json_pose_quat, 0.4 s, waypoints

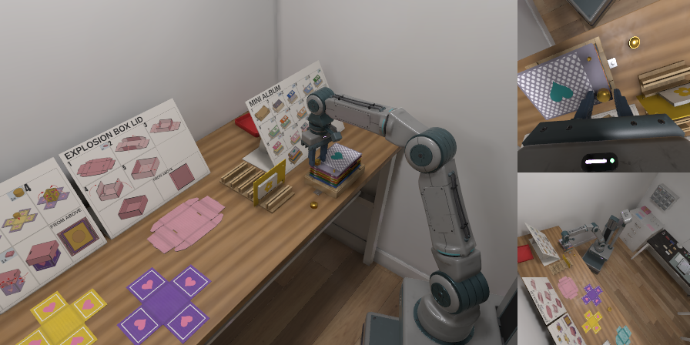R 495 -332 104, 1 0 -100, 65 76 0, 37. Base. Camera 363 725 924, 24 -74 -63, -96 -27 -5
{"arm": {"position": [0.495, -0.332, 0.104], "rotation": [0.004, 0.349, 0.937, 0.001], "gripper": 0.037}, "base": [0.000, 0.000, 0.000]}

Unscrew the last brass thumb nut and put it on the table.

{"arm": {"position": [0.495, -0.332, 0.103], "rotation": [0.002, 0.733, 0.680, 0.001]}}
